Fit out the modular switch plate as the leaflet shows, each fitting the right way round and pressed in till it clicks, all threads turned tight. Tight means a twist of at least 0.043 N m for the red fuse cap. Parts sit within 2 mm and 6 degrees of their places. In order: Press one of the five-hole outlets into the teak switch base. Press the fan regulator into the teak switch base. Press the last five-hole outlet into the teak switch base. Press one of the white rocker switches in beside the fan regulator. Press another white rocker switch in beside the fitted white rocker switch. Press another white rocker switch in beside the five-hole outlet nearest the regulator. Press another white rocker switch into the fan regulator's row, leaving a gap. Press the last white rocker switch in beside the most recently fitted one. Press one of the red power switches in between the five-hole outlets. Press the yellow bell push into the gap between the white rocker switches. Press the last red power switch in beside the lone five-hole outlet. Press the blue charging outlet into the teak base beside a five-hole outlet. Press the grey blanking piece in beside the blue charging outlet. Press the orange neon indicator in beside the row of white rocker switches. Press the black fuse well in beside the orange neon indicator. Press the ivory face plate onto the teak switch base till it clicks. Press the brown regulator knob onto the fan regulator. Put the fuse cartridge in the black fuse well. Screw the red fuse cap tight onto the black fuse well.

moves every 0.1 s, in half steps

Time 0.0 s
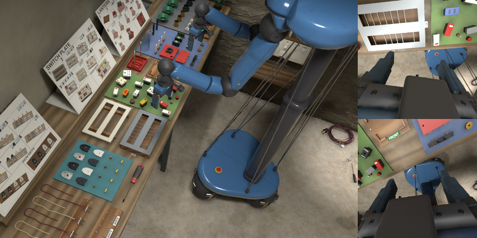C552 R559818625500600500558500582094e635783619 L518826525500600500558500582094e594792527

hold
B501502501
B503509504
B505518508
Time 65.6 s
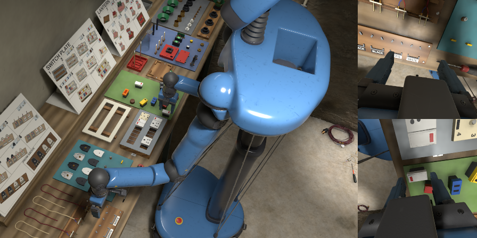C552 R526862541500600500404500529053e605814534 L463847396500600500527500596094e534812423

R500512500
R502520499
R502522499
R500518500
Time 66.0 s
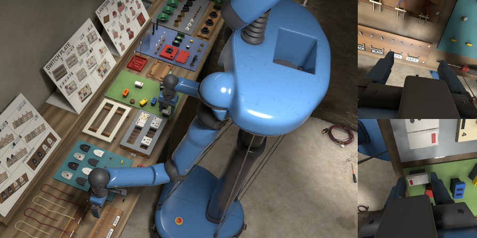C552 R526866541500600500404500530053e605814534 L463847396500600500527500596094e534812423

R500510500
hold
hold
hold
R500500500501500502481
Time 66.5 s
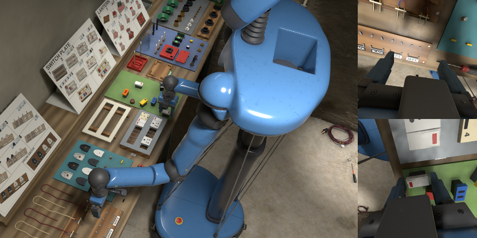C552 R526868541500600500404500530053e606814534 L463847396500600500527500596094e534812423

L500500500
hold
hold
hold
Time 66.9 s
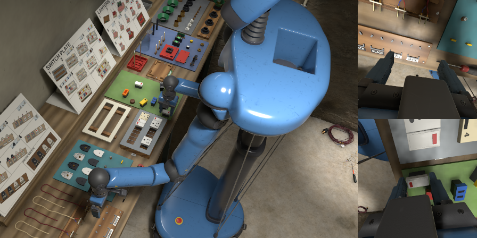C552 R526868541499600500404499530044e606814534 L463847396500600500527500596094e534812423

hold
hold
hold
R501490502
R501474502
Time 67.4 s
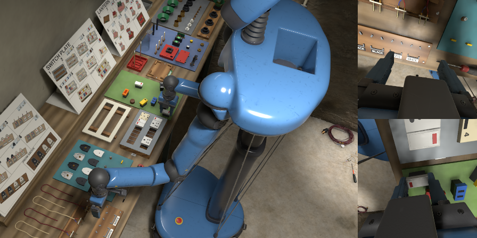C552 R526867541499600500404499530043e606814534 L463847396500600500527500596094e534812423

R500458500
R499446498
R494446494499512498500
R487456487499534498500
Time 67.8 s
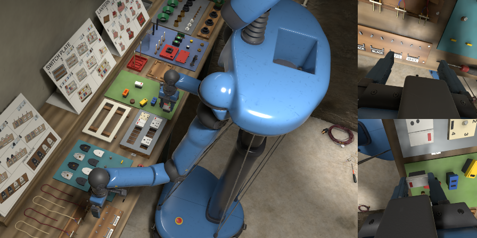C552 R526856541500600500406500533043e604814534 L463847396500600500527500596094e534812423

R476470477500558500500
R468486469500580500500
R462498463500592500500
R461500461500596500500
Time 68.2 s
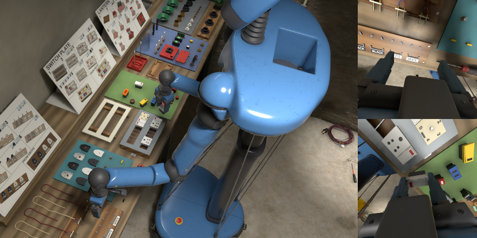C552 R519853534500600501438499578043e596815536 L463847396500600500527500596094e534812423

R461500461498598501500
R462500463498598501500
R462500463500596500500
R461498461500596500500
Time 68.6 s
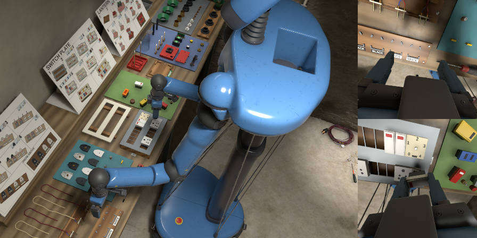C552 R511853526500600501507499600043e587816535 L463847396500600500527500596094e534812423

R461498461498596501500
R462498463498598501500
R462500463498598501500
R462500460500596500500
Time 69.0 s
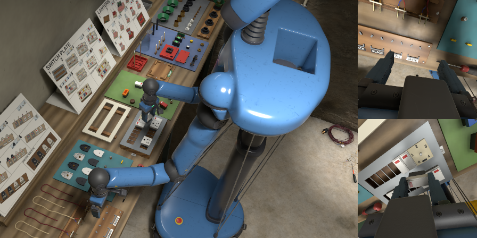C552 R502853517501600500573500569043e577815533 L463847396500600500527500596094e534812423

R463498462500596500500
R462498463501596502500
R463502465499592503500
R465506465498586501500
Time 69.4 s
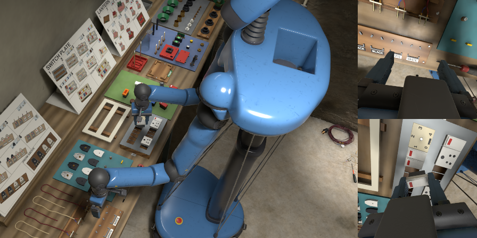C552 R493853509500600500600500504043e568814530 L463847396500600500527500596094e534812423

R473514472500570500500
R482522483500546500500
R492520491498524501500
R498510497
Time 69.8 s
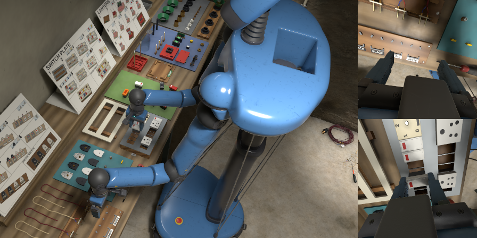C552 R489857505501600500594499467043e564813528 L463847396500600500527500596094e534812423

hold
hold
hold
hold
R501502502
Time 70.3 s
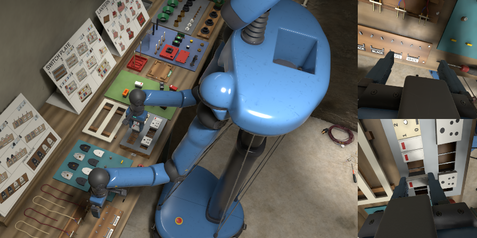C552 R489857505500600499594499466043e564813528 L463847396500600500527500596094e534812423

R501504502
R501508502
R500510500
R500510500
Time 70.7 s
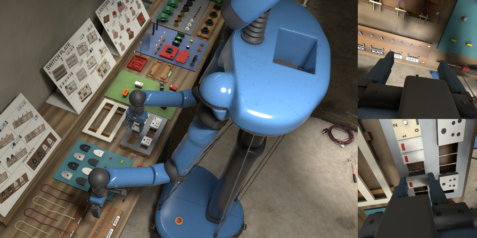C552 R489859505500600499594499466043e564813529 L463847396500600500527500596094e534812423

R500510500
R500510500
R500510500
R500510500
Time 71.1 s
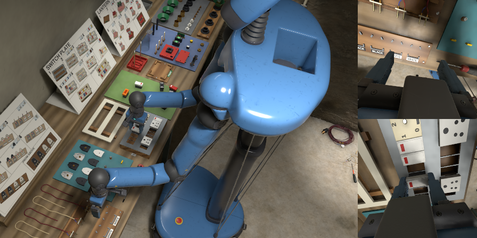C552 R489862505500600499594499466043e565813529 L463847396500600500527500596094e534812423

R500510500
R500510500
R500510500
R500510500
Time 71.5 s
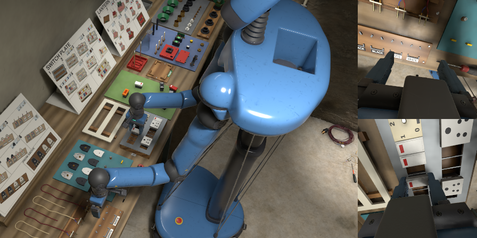C552 R489864505500600499594499466043e565813529 L463847396500600500527500596094e534812423

R500510500
R500508500
R500508500
R500512500
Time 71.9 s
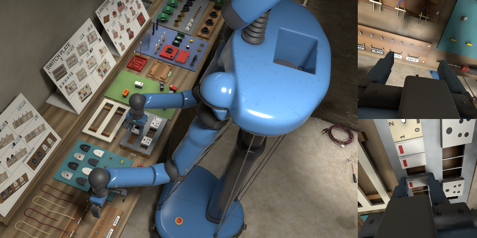C552 R489865505500600499594500466043e565813529 L463847396500600500527500596094e534812423

R500514500
R501518502
R501522502
R501526502
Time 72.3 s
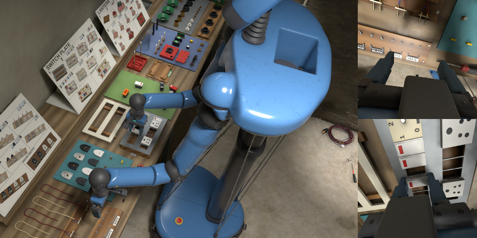C552 R489865505500600499594500466043e565813529 L464847396500600500527500596094e535812423

R497500499500500500500
hold
hold
hold
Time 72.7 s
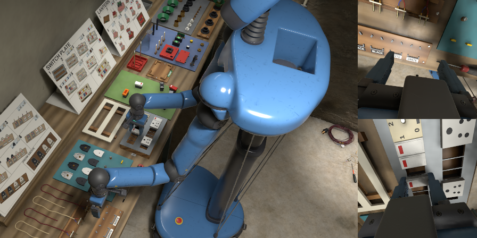C552 R489865505500600499594500466043e565813529 L463847396500600500527500596094e534812423

hold
hold
R500500500500500500510
hold
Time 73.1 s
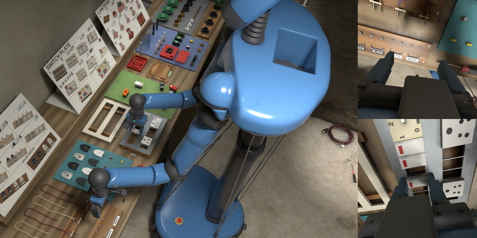C552 R489865505500600499594500466043e565813529 L463847396500600500527500596094e534812423

hold
hold
hold
hold
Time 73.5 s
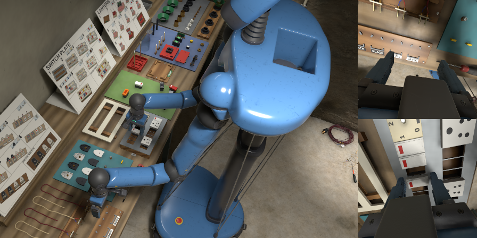C552 R489865505500600499594500466053e565813529 L463847396500600500527500596094e534812423

R500492500
R500474500
R501460509
R500466533500498500500
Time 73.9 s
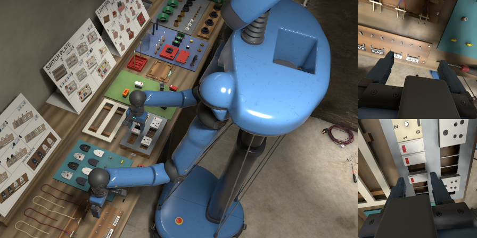C552 R489859507500600499594500467053e565813529 L463847396500600500527500596094e534812423

R499482560
R497494590
R495498610502498499500
R496500615
